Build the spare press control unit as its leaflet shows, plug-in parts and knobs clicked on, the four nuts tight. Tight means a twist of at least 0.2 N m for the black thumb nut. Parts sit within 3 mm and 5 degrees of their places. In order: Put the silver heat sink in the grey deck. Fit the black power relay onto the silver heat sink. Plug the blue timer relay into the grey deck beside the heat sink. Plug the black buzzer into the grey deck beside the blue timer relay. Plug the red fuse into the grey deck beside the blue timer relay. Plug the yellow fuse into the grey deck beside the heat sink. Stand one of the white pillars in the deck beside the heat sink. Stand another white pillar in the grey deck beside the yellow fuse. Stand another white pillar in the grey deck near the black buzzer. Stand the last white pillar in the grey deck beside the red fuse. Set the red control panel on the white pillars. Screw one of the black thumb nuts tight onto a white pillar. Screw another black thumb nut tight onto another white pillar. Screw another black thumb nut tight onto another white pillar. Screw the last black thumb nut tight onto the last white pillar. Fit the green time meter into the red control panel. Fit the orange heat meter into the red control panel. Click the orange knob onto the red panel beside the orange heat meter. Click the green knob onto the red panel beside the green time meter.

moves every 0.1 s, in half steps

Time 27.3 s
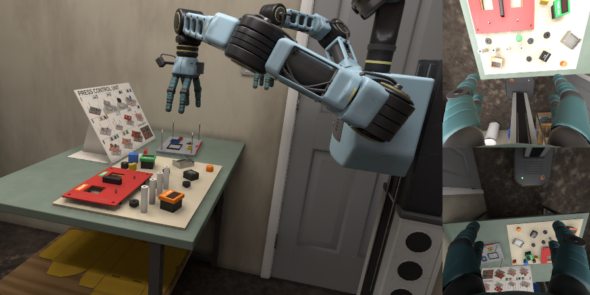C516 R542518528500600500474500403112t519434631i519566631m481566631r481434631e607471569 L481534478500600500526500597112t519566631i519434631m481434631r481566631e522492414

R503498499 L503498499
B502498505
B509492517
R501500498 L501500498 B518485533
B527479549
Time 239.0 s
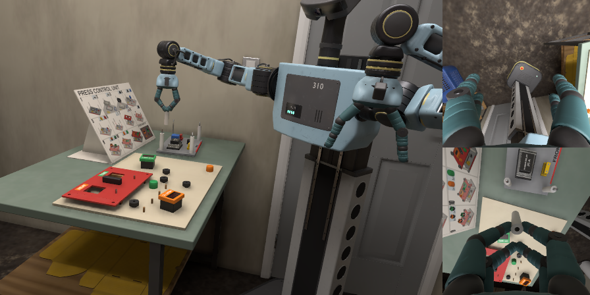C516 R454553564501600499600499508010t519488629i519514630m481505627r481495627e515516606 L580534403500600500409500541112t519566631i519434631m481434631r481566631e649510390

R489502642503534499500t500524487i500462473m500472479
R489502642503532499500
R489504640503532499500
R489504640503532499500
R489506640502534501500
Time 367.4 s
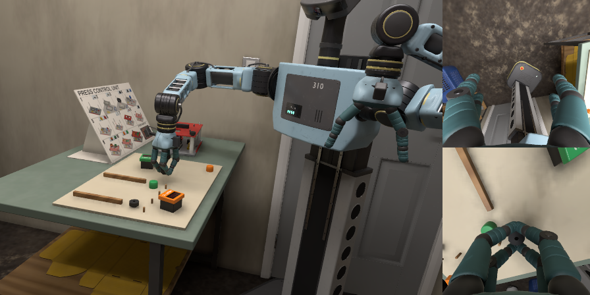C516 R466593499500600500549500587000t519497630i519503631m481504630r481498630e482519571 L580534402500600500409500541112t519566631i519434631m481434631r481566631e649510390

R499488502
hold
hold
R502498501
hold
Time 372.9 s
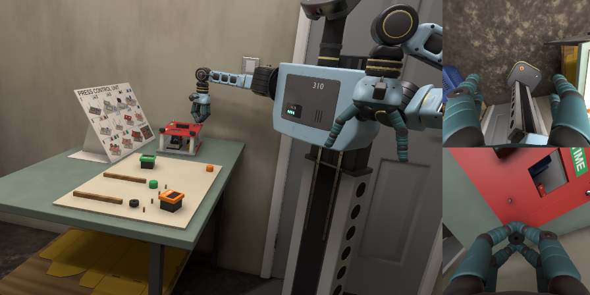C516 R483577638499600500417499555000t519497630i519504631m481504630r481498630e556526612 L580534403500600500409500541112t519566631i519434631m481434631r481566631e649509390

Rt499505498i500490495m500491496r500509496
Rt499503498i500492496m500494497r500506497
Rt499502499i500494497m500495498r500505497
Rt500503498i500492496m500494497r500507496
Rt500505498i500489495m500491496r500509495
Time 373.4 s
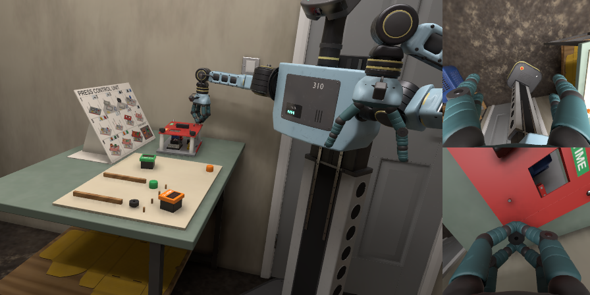C516 R483578638499600500417499555000t519497630i519504631m481503630r481497630e556526612 L580534403500600500409500541112t519566631i519434631m481434631r481566631e649510390

R502500501500492500500m500491495r500510495
R502504501500484500500t499506498i500488494m500489495r500511495
R502506501501480498500t499505498i500490495m500492496r500509496
R502506501501480498500t499503499i500492496m500494497r500507497
R502504501501486498500t499502499i500494497m500496498r500505498
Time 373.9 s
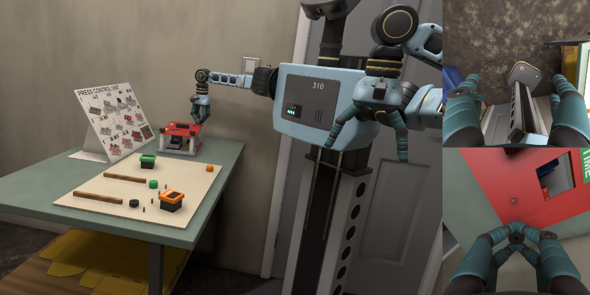C516 R483579638500600500411500546000t519498630i519504631m481504630r481497631e555525612 L580534403500600500409500541112t519566631i519434631m481434631r481566631e649509390

Rm500495498
R502500501t499503498i500493496m500494497r500507496
Rt499504498i500491495m500493496r500508495
Rt499506497i500488494m500490495r500511494
Rt499509496i500482491m500485492r500517491
R502498501500514500500t499510495i500482490m500484491e498508499
R502500501500542500500t499508496i500485492m500487493r500514492
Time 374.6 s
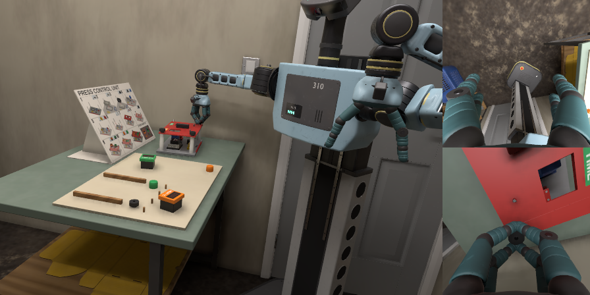C516 R483579638500600500411500545000t519498630i519504631m481503630r481497631e555525612 L580534403500600500409500541112t519566631i519434631m481434631r481566631e649509390

R502500501500578500500t499505498i500489495m500491496r500510495
R502500501500610500500r500509495e501510498
R502500501500632500500t499506497i500487493m500489494r500511494
R502500501500644500500t499505498i500490495m500491496r500509496e499518497
R502500501500648500500t499506497i500489494m500490495r500510495
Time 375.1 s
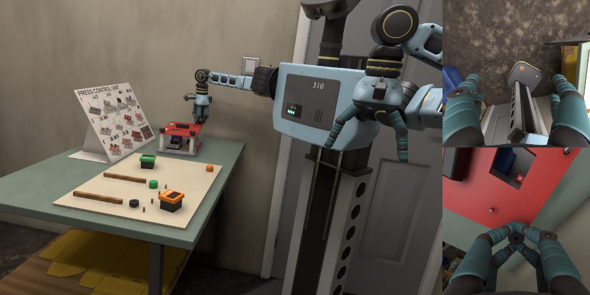C516 R483579638500600500467500595000t519496631i519504631m481504631r481498630e555527612 L580534403500600500409500541112t519566631i519434631m481434631r481566631e649509390

R502498501502648501500t499508496i500487493m500487494r500512494e499518497
R502498501502648501500t499512494i500480489m500482490r500519490
R502500501500646500500e497518497
R502500501500646500500r500519489
R502500501500648500500t499506498i500491496m500492496r500508496
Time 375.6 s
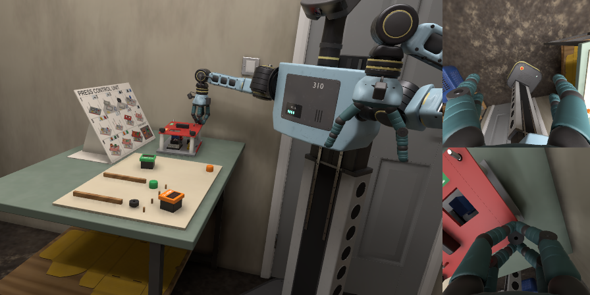C516 R483579638500600500568500573000t519496631i519504631m481504631r481498631e554531611 L580534403500600500409500541112t519566631i519434631m481434631r481566631e649509390

R502500501500648500500t499513493i500480488m500482489r500519488
R502500501500648500500i500479488
R502500501500648500500
R502500501500648500500
R501500503500648500500r500518489
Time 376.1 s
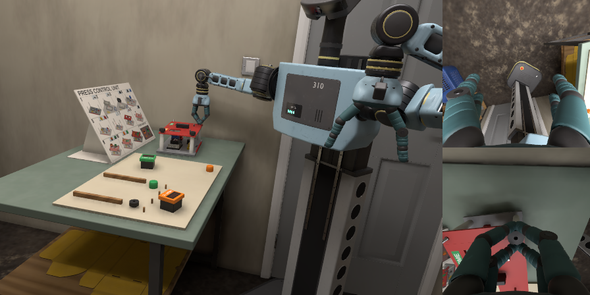C516 R483579638500600500596500474000t519495631i519505632m481505631r481499630e555531611 L580534403500600500409500541112t519566631i519434631m481434631r481566631e649509390

R501498503500646500500
R501498503498646499500
R502500501500648500500t500511495i500485492m500485493r500511493
R502500501500648500500
R502500501500648500500e499494502
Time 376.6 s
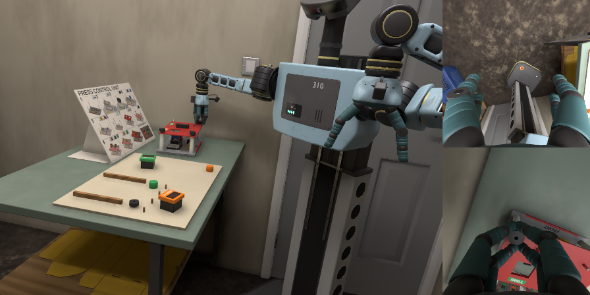C516 R483579638500600500522500402000t519495631i519505632m481506631r481499630e555531611 L580534403500600500409500541112t519566631i519434631m481434631r481566631e649509390

R502498501500646500500t499514493i500478488m500480489r500518490
R502498501500648500500
R502498501499648502500e499514497
R502500501499648502500
R502500501499646502500e497522495
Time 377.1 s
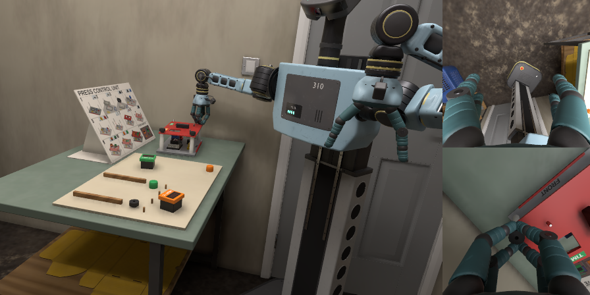C516 R483579638500600500424500435000t519495631i519505632m481507632r481499630e555532611 L580534403500600500409500541112t519566631i519434631m481434631r481566631e649509390

R502500501500646500500
R502500501500622500500m500478488e495518496
R502500501500576500500t500509496i500486493m500486493r500508495
Rt500514493i500478488m500478488r500517490
hold
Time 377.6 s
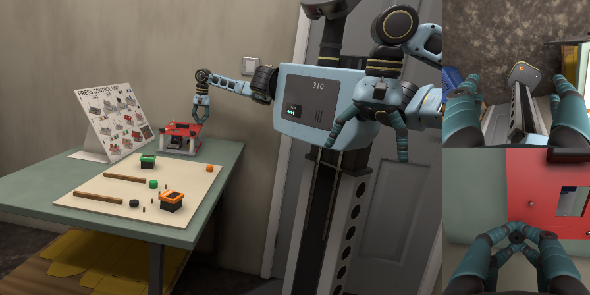C516 R483579638500600500400500505000t519495631i519505632m481507632r481499630e554535610 L580534403500600500409500541112t519566631i519434631m481434631r481566631e649509390

Rt499510496i500486493m500485493r500509495
R500498500500500500500t499514493i500478488m500478488r500517490
Rt499509496i500487493m500486493r500508495
Rt499512494i500481490m500481490r500515492
R502500501500496500500t500506498i500491496m500491496r500504498
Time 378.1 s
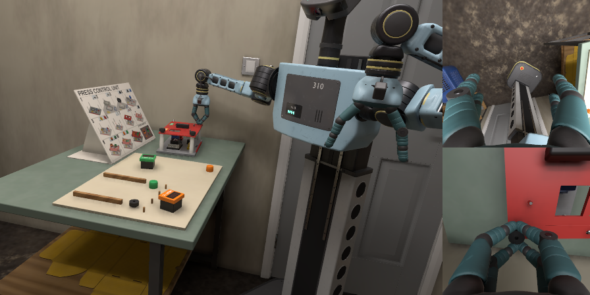C516 R483579638500600500400500506000t519495631i519505632m481507632r481499630e554535610 L580534403500600500409500541112t519566631i519434631m481434631r481566631e649509390

R500500500500478500500t500503498i500495497m500495497r500500499
R500500500500452500500t500496499i500503498m500502498r500493500
R500498500500414500500t499492499i500508499m500507499r500488501e501488503
R501498498500382500500t499493500m500509500r500488501
R501498498500362500500i500507500m500507501r500490501e503484503
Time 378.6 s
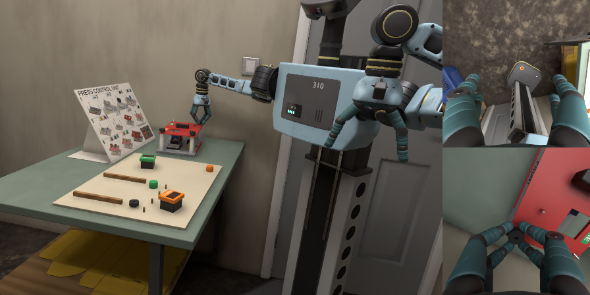C516 R483579638500600500411500455009t518487631i519512631m481512631r481488631e554533611 L580534403500600500409500541112t519566631i519434631m481434631r481566631e649509390

R501500498500354500500i500503500r500496500
R500498500500352500500m500501500r500499500e503484503
R502498501500352500500
R500498500500352500500e501486503
R502500501500352500500
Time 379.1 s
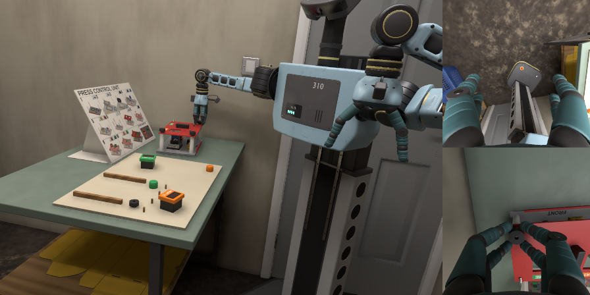C516 R483579638500600500499500400012t518486631i519514631m481514631r481485631e555529611 L580534403500600500409500541112t519566631i519434631m481434631r481566631e649509390

R501500498500352500500e499490502
R503500499500352500500
R501498498500352500500e502492501
R502498501500352500500
R502498501500352500500e502492501
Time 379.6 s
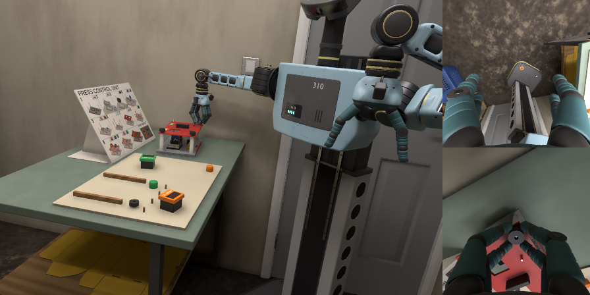C516 R483579638500600500588499452012t518486631i519514631m481514631r481485631e555527612 L580534403500600500409500541112t519566631i519434631m481434631r481566631e649509390

R502500501500352500500
R501500498499352502500e502492501
R501500498499352502500
R500498500499352502500e504494499
R502498501500352500500
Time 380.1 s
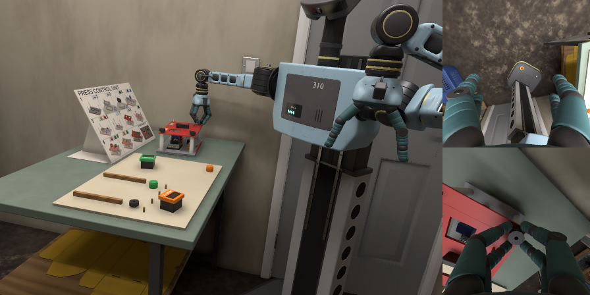C516 R483579638500600500583500556012t518486631i519514631m481514631r481485631e555524612 L580534403500600500409500541112t519566631i519434631m481434631r481566631e649509390

R500498500500352500500e500496500
R501500498500352500500
R501500498500352500500e504496499
R503500499500352500500
R502498501500354500500e504496499
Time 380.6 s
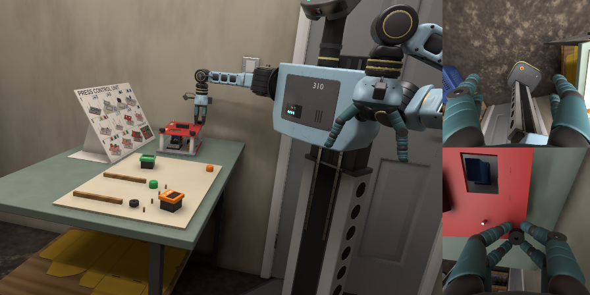C516 R483579638501600500489500599012t518486631i519514631m481514631r481485631e555523612 L580534403500600500409500541112t519566631i519434631m481434631r481566631e649510390

R502498501500352500500
R500498500500352500500e500498500
R500500500500360500500
R500500500500400500500
hold
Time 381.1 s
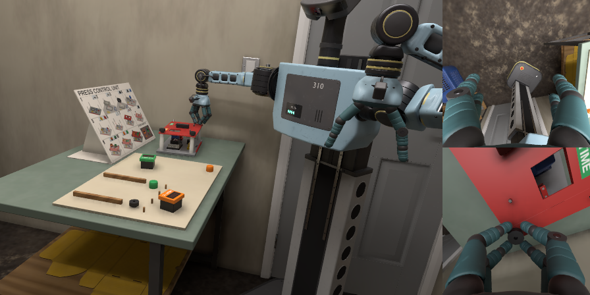C516 R483579638500600501413500549012t518486631i519514631m481514631r481485631e555521612 L580534403500600500409500541112t519566631i519434631m481434631r481566631e649509390

hold
hold
hold
R503498499500504500500t500505500i500495500m500496500r500505500
R501498498500512500500
R501498498500530500500t500505500i500495500m500496500
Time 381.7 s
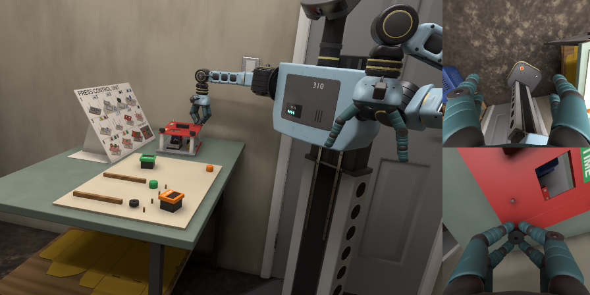C516 R483579638500600501413500549004t518490631i519510631m481511631r481489631e555521612 L580534403500600500409500541112t519566631i519434631m481434631r481566631e649509390

R500500500500552500500t500505500i500495500m500495500r500505500e496508501
R502500501500586500500t500505500i500495500r500505500
R502500501500618500500i500495500m500495500r500505500e498512499
R500498500500638500500t500504498i500496498m500496498r500504498
R500500500499644502500t500509496i500489495m500489495r500510495e503508499
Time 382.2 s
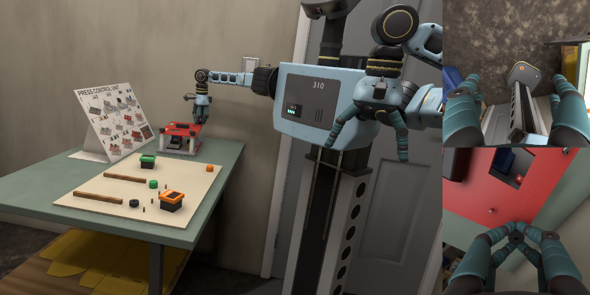C516 R483579638501600500468500595000t518493632i519507631m481507631r481494631e555522612 L580534403500600500409500541112t519566631i519434631m481434631r481566631e649509390

R500500500500646500500t500513493i500482490m500483491r500517491
R502498501500646500500t500513493i500481489m500482490r500518490e503510499
R502498501500648500500t500513493m500482490
R502498501502648501500i500482490e503510499
R500498500502648501500
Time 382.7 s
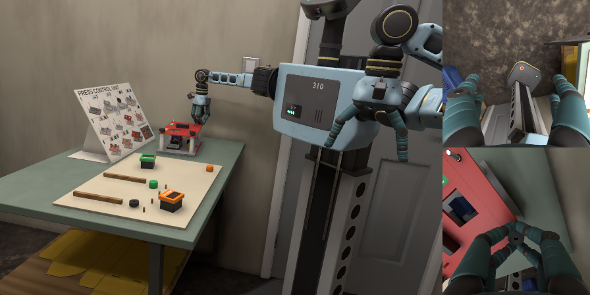C516 R483579638500600500569500573000t519494631i519505630m481506630r481495630e555523612 L580534403500600500409500541112t519566631i519434631m481434631r481566631e649510390

R501498498500646500500e498512499
R500498500500646500500
R500498500500646500500e501512498
R502498501500648500500
R503498499500648500500e501514498
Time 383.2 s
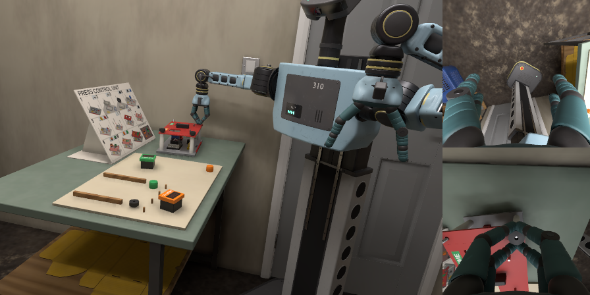C516 R483579638500600500597500474000t519495631i519505631m481506630r481495630e555525612 L580534403500600500409500541112t519566631i519434631m481434631r481566631e649509390

R503498499500648500500
R500498500500646500500e499516497
R500498500500646500500
R500498500500646500500e499516497
R501498498500648500500
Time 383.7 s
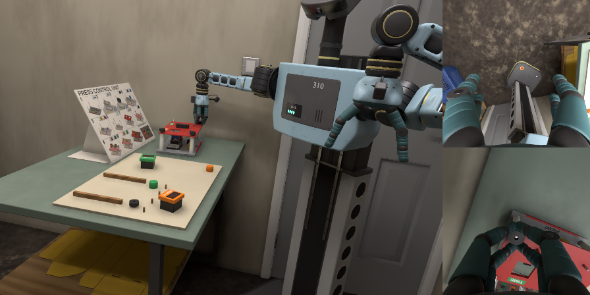C516 R483579638499600500523500403000t519495631i519505631m481506630r481495630e555528612 L580534403500600500409500541112t519566631i519434631m481434631r481566631e649509390

R500498500500648500500e499516497
R500498500500648500500
R500498500500646500500e497516497
R500498500498646499500
R500498500500646500500e495520496
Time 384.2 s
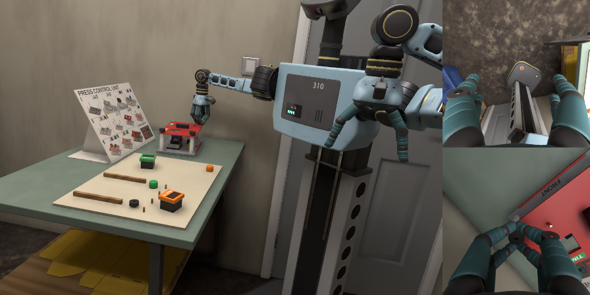C516 R483579638500600500425500434000t519495631i519505631m481506630r481495630e555531611 L580534403500600500409500541112t519566631i519434631m481434631r481566631e649509390

R500498500500648500500
R500498500500640500500e496524494
R500498500499600502500
hold
R500498500500518500500
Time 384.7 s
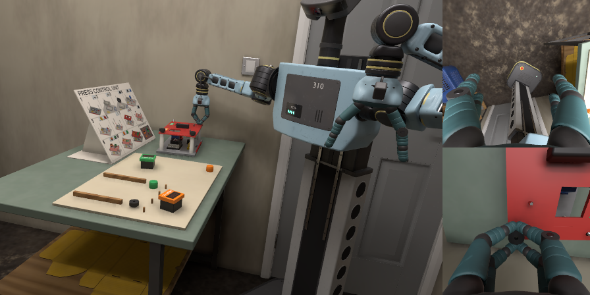C516 R483579638500600500400500504000t519495631i519505631m481506630r481495630e554535610 L580534403500600500409500541112t519566631i519434631m481434631r481566631e649509390

hold
R500498500500500500500
hold
R500496500500486500500t500506497i500491496m500491496r500508496
R500496500500466500500t500499500i500501500m500501500r500498500
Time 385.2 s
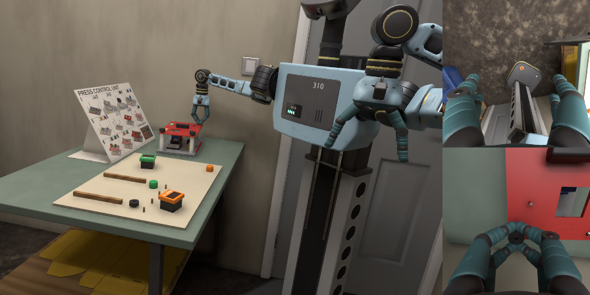C516 R483579638500600500400500501000t519494631i519505631m481506630r481494630e554535610 L580534403500600500409500541112t519566631i519434631m481434631r481566631e649509390

R500498500500432500500t500492500i500509500m500508500r500491500
R503498499500398500500i500508500r500492500e506488502
R503500499500370500500t500494500
R503500499500358500500e503486503
R500500500500352500500
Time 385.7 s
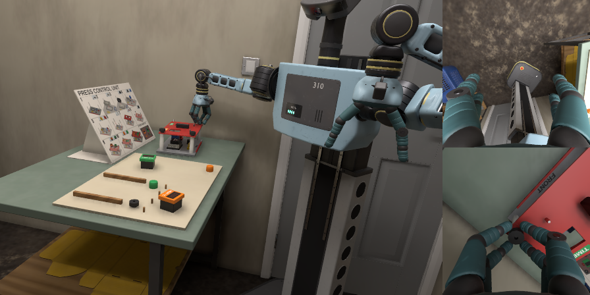C516 R483579638500600500430500428011t519486631i519514631m481514631r481486630e554532611 L580534403500600500409500541112t519566631i519434631m481434631r481566631e649509390

R500498500500352500500e501486503
R500498500500352500500
R503498499500352500500e501486503
R503500499500352500500
R503498499500352500500e504488501
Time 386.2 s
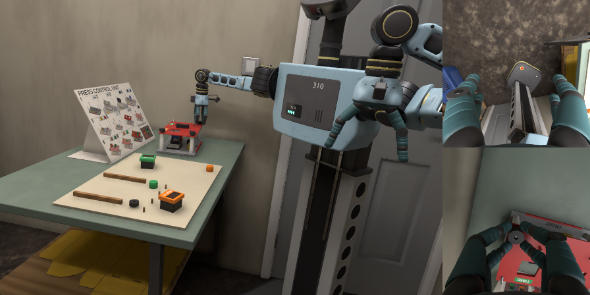C516 R483579638500600500531500405012t519486631i519514631m481514631r481486631e555528612 L580534403500600500409500541112t519566631i519434631m481434631r481566631e649509390

R500498500500352500500
R500498500500352500500e502490501
R502500501500352500500
R503500499500352500500e504496499
R503500499500352500500
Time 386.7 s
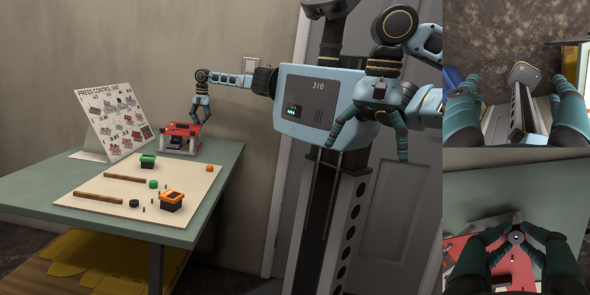C516 R483579638501600500599499484012t519486631i519514631m481514631r481486631e555525612 L580534403500600500409500541112t519566631i519434631m481434631r481566631e649509390

R500498500499352502500e504496499
R500498500499352502500
R500498500500352500500e497494501
R503500499500352500500
R501500498500352500500e500496500
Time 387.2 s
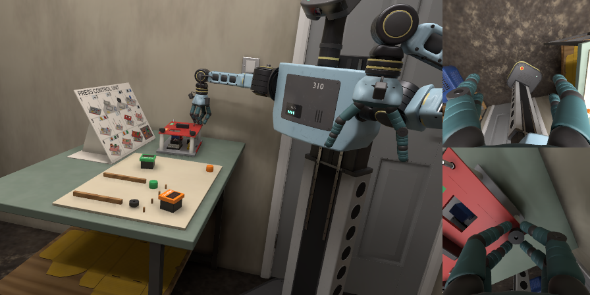C516 R483579638501600500568500573012t519486631i519514631m481514631r481486631e555524612 L580534403500600500409500541112t519566631i519434631m481434631r481566631e649510390

R500500500500352500500
R500498500500352500500e500498500
R502498501500352500500
R503498499500352500500
R503500499500352500500e502492501
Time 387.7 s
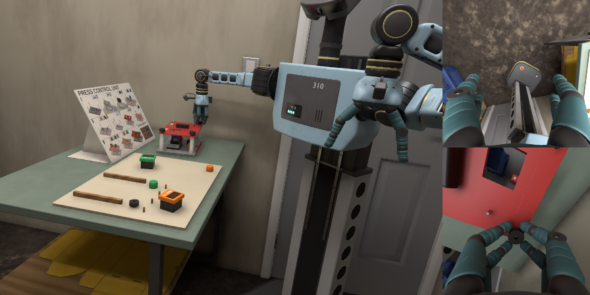C516 R483579638500600501457500590012t519486631i519514631m481514631r481486631e555522612 L580534403500600500409500541112t519566631i519434631m481434631r481566631e649509390

R501500498500352500500
R500500500498378499500e503502499
R500498500498424499500
hold
R500498500500492500500
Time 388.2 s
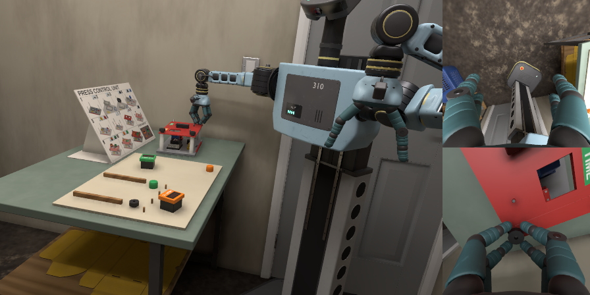C516 R483579638500600500411500545012t519486631i519514631m481514631r481486631e555521612 L580534403500600500409500541112t519566631i519434631m481434631r481566631e649510390

hold
hold
R503500499500506500500t500505500i500495500m500496500r500504500
R503500499500512500500
R503500499500530500500t500505500
R500500500500552500500t500505500i500495500m500496500r500504500
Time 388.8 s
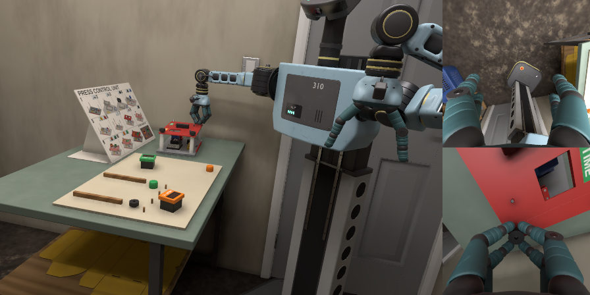C516 R483579638500600500414500551003t519491631i519510631m481511631r481489631e555521612 L580534403500600500409500541112t519566631i519434631m481434631r481566631e649510390

R500498500500588500500t500505500i500495500e498508499
R500498500500618500500i500495500m500496500r500504500
R502498501500638500500m500496501r500504501
R502500501500644500500t500501499m500501500e500504500
R501500498502646501500t500505498i500494497m500496498r500503498
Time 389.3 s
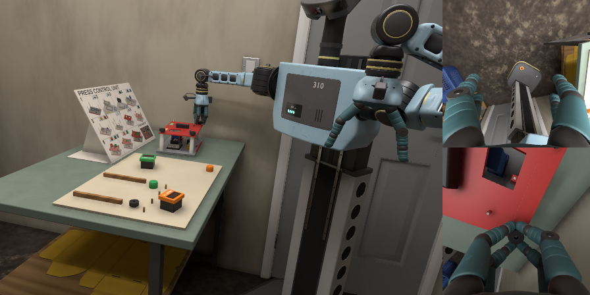C516 R483579638500600500478500598000t519493632i519506632m481508632r481493632e555522612 L580534403500600500409500541112t519566631i519434631m481434631r481566631e649509390

R500500500502648501500t500510495i500487493m500488494r500510494e503510499
R500500500500648500500t500514493i500481489m500482490r500516490
R502500501500648500500t500514493i500481489m500482490r500516491e501516498
R501498498500648500500
R501498498500648500500e498512499
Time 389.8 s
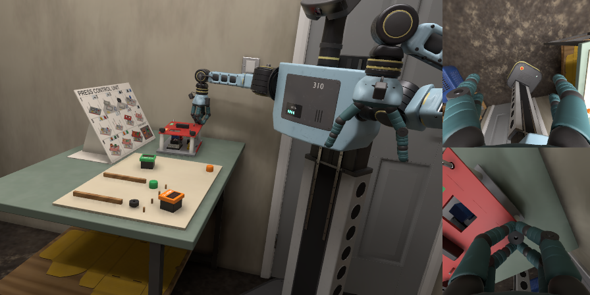C516 R483579638500600500576500565000t519494631i519505631m481506630r481495630e555524612 L580534403500600500409500541112t519566631i519434631m481434631r481566631e649509390

R500498500500646500500
R500498500500646500500e498510499
R500498500500648500500
R500498500500648500500e501514498
R500498500500648500500
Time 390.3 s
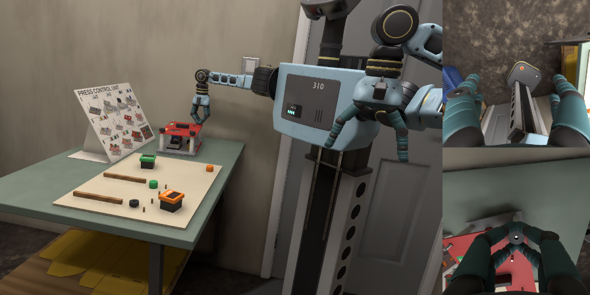C516 R483579638500600499596500474000t519494631i519505631m481506630r481495630e555526612 L580534403500600500409500541112t519566631i519434631m481434631r481566631e649510390

R500498500500648500500e501512498
R500498500500648500500e496514499
R500498500500646500500
R500498500500646500500e496514499
R500498500500646500500
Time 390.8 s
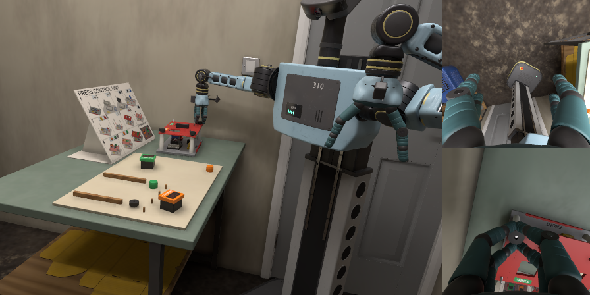C516 R483579638500600500511500401000t519494631i519505631m481506630r481495630e555528612 L580534403500600500409500541112t519566631i519434631m481434631r481566631e649509390

R500498500500648500500e497518497
R500498500500648500500
R500498500500648500500e495520496
R500498500500648500500
R501498498499648502500e495522496
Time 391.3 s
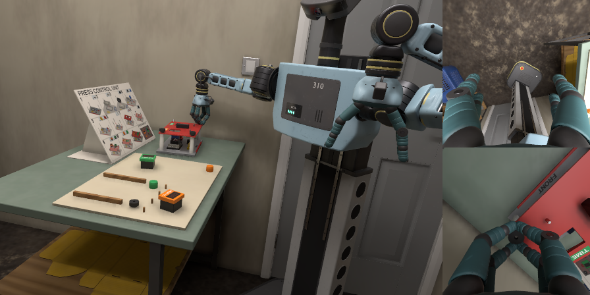C516 R483579638500600501424500435000t519494631i519505631m481506630r481495630e554532611 L580534403500600500409500541112t519566631i519434631m481434631r481566631e649509390

R500498500499640502500
R500498500499598502500
R502498501500552500500
hold
Rt499511495i500484492m500486493r500512494
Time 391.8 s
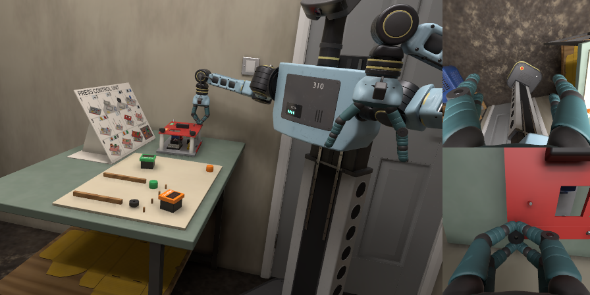C516 R483579638500600500400500506000t519494631i519505631m481506630r481495630e554534610 L580534403500600500409500541112t519566631i519434631m481434631r481566631e649509390

Rt499510495i500487493m500489494r500510495
hold
R500498500500488500500t500508496i500489494m500490495r500508496
R500498500500468500500t500502498i500496497m500497498r500501498
R500498500500434500500t500494500i500505500m500504501r500494501e502496501
R503498499500396500500t499492500i500508500m500507501r500492501
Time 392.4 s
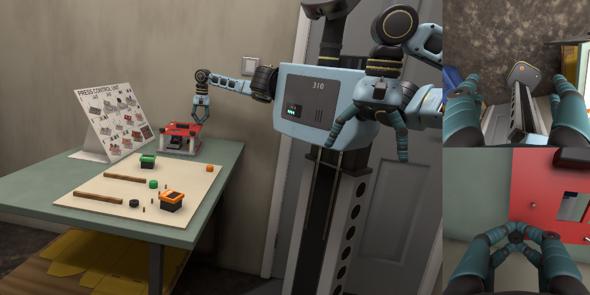C516 R483579638500600500400500495000t519494631i519506631m481507630r481494630e554533611 L580534403500600500409500541112t519566631i519434631m481434631r481566631e649509390

R503498499500370500500m500507501e503486503
R503498499500356500500
R500498500500352500500e501486503
R500498500500352500500
R500500500500352500500e497488503
